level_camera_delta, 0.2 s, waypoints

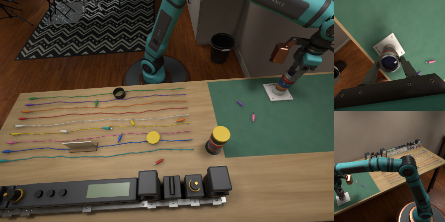R 533 538 507, 0 100 0, -32 0 -95, 59. Base. Camera 1432, -4 85 52, 100 5 0

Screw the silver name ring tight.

R500499500500480500510 B500500500
